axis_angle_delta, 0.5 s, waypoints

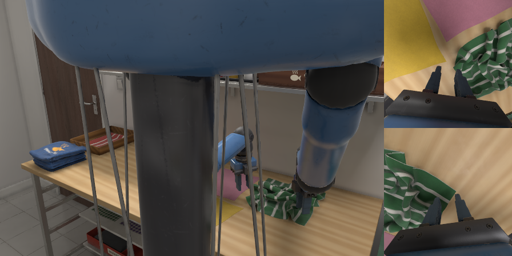R 594 -83 64, 0 -1 -100, -76 -65 1, 35. L 566 150 109, 10 0 -99, 74 -67 7, 34. Base. Camera -512 -288 724, 81 51 -30, 53 -85 -2

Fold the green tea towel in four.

right position: 0.3 0.2 -4.9; rotation: 0.05 0.21 0.98 0.4
left position: 0.1 -0.2 -0.1; rotation: 0.32 0.38 -0.87 0.5
base: 0.0 0.0 0.0
